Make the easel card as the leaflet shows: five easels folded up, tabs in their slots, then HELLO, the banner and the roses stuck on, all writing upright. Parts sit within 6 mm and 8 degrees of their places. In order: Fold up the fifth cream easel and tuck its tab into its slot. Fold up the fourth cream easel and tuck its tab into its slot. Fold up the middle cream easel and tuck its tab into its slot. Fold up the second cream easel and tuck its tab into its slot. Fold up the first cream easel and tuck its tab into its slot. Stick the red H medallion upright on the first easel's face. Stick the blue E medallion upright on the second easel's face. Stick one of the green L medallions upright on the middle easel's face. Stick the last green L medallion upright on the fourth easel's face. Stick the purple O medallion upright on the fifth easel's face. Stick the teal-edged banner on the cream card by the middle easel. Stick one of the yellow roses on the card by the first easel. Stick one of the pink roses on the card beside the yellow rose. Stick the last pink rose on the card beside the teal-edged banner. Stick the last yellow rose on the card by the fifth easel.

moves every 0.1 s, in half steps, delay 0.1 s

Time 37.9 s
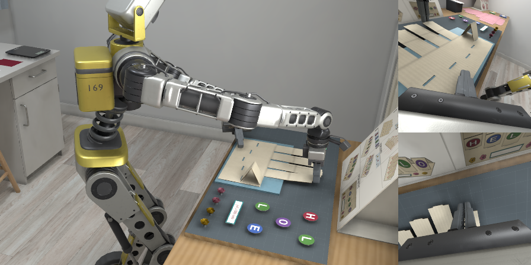C527 R597701567510599497469500405004e530629535 L540700621510544411401501489000e471665702

R469448512504498501500
R458452515507498501500
R451472514516498501500
R451498508524498501500
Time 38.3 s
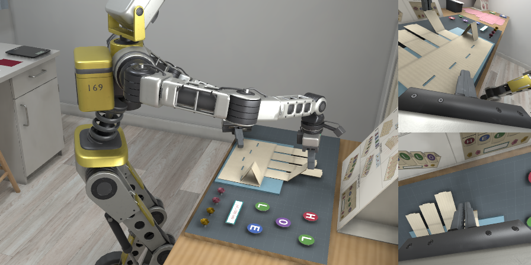C527 R590689569511599500470504405004e528623527 L540700621510544411401501489000e471665702

R455532498530498501500
R460562495531498499500
R472568495530498498500
R479558496527498498500
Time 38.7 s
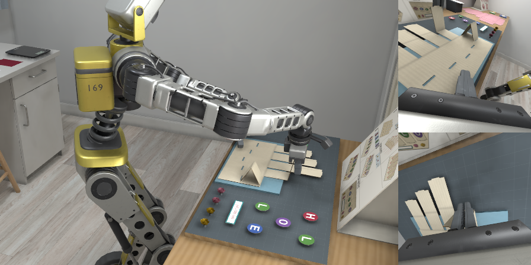C527 R580697569512597521471524407004e521627514 L540700621510544411401501489000e471665702

R487538499517500500500
R493520504
R497504506
R497500506
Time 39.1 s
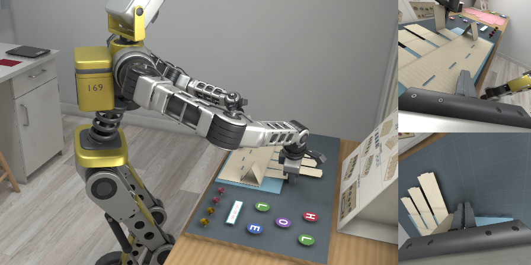C527 R578704570513594531472534410004e517631509 L540700621510544411401501489000e471665702

R497490503500500500500
R496480504e500482494
R490466504e497478489
R483454506
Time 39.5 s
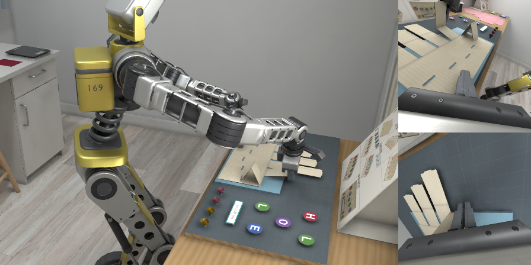C527 R576699570513594531472534410004e517628507 L540700621510544411401501489000e471666702

R469446509494500497500
R456442514487500493500
R442446520480500489500
R436456527477502486500
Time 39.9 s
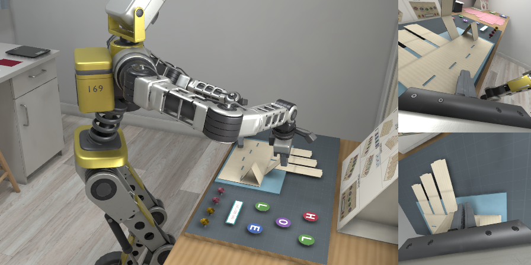C527 R569688573517595525473529408004e515624504 L540700621510544411401501489000e471666702

R427478533476504485500
R420498535476504485500
R420514535476504485500
R423522534477504484500
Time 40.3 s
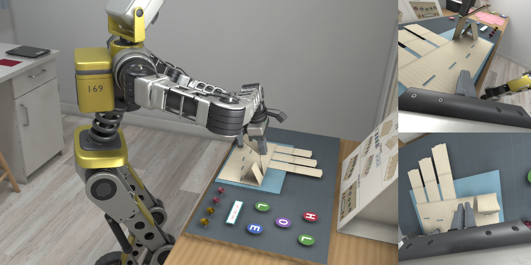C527 R552684580529596507473515405004e516621506 L540700621510544411401501489000e471666702

R426526532477506484500
R430522530477506481500
R447514524483506481500
R465508516487504482500
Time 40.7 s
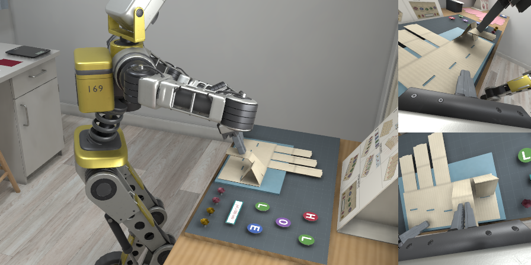C527 R536688586542590490471503404004e525624520 L540700621510544411401501489000e471666702

R494502503
R525498494496502499500
R551502485
R560512483500500500500
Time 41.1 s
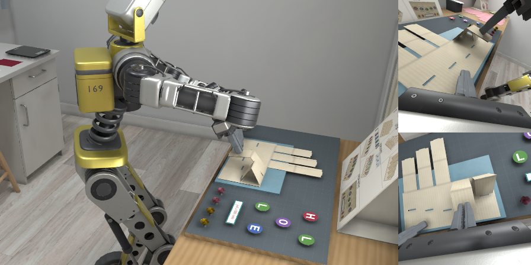C527 R539688586547587484469499405004e528625526 L540700621510544411401501489000e471666702

R542522488
R514526497
R496526502
R490522504
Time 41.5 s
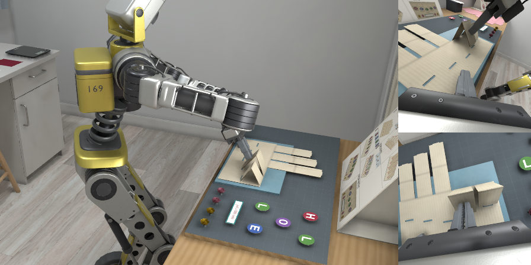C527 R543692585547587485469500405004e527626524 L540700621510544411401501489000e471666702

R489520503
R493516502
R496512502
R494510503
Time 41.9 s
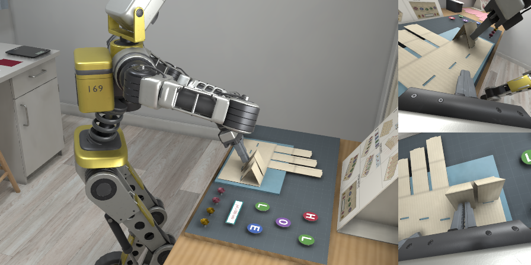C527 R541695585548587485469500405004e527628525 L540700621510544411401501489000e471666702

R497510503
R501510501
R503508500
hold
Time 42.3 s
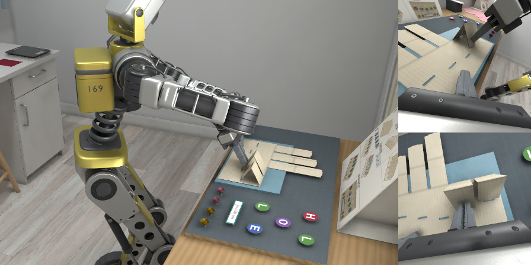C527 R540697585547587485469500405004e527629526 L540700621510544411401501489000e471666702

hold
hold
R499496501
R493486507
R494472530502500504500
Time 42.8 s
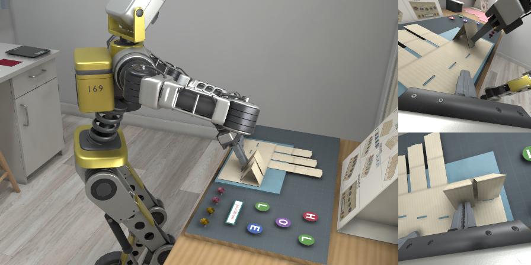C527 R540696586547587485469500405004e527629526 L540700621510544411401501489000e471666702

R501468551502500507500
R528474563504500510500
R558484561507498513500
R583496526510498512500
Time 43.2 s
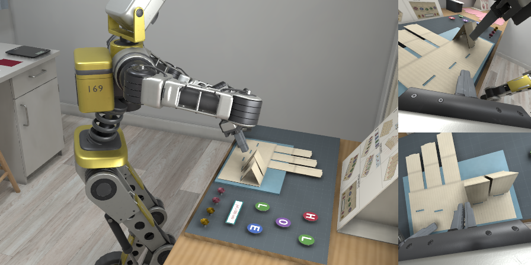C527 R545690598541590488470501405004e531626534 L540700621510544411401501489000e471666702

R595506491512498511500
R601510469513496510500
R602510468514496508500e488494464
R601510469514496508500
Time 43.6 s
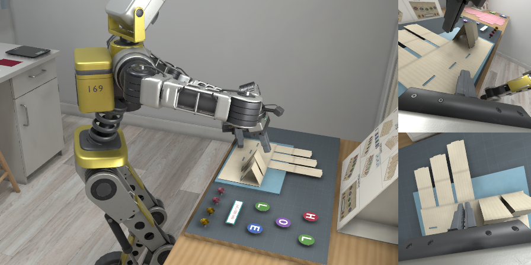C527 R566691594534594497471507405004e528625527 L540700621510544411401501489000e471666702

R601510469514496508500
R600512468513498510500
R601510469513498510500
R600510471514496508500
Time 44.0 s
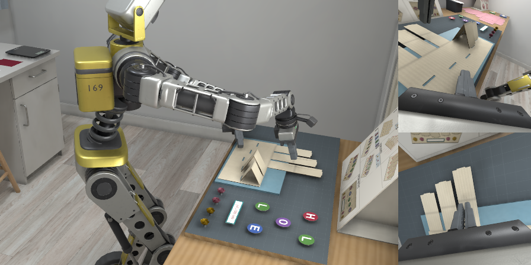C527 R587693587528596507472515405004e528627527 L540700621510544411401501489000e471665702

R597512471513496507500
R588522474510498507500
R574530480506498506500
R548532487503498503500
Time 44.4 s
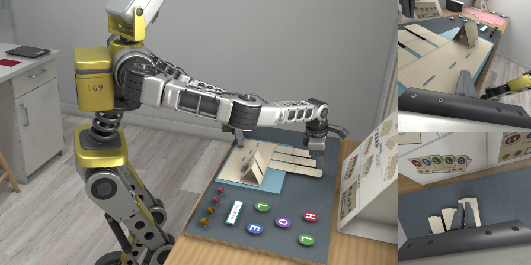C527 R604696581523596515473521406004e530630535 L540700621510544411401501489000e471665702

R522528494
R508516500
hold
R501504501
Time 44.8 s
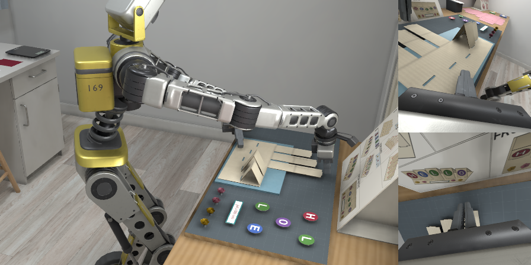C527 R608700580522596516474522406004e531633543 L540700621510544411401501489000e471665702

hold
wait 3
R501506501
hold
hold
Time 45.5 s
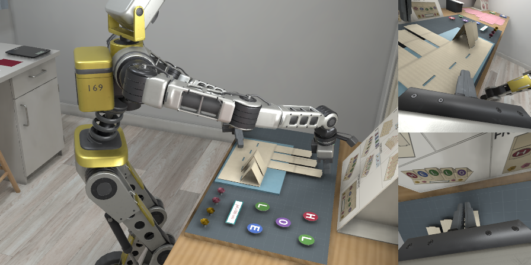C527 R608701580522596516474522406004e531633544 L540700621510544411401501489000e471665702

R503502500
hold
R503508500497500503500
R504516498493502507500
R501520501495504509500
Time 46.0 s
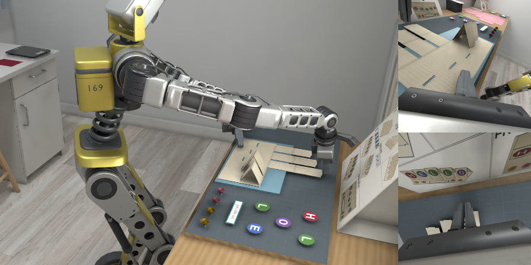C527 R609701580521597515473520406004e532634548 L540700621510544411401501489000e471665702

R500518503
R499510501
R494502503
R493490504
